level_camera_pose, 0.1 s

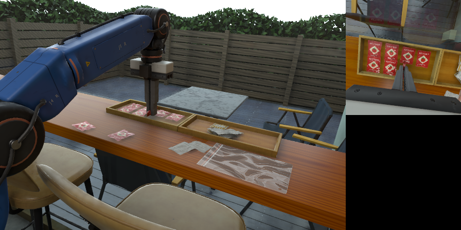R -55 275 780, 3 100 4, 89 -1 -47, 5. Camera 304, 2 34 94, 100 -6 0
R486569445503600504589499453005

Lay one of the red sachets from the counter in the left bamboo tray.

R486569445503600504588499453040
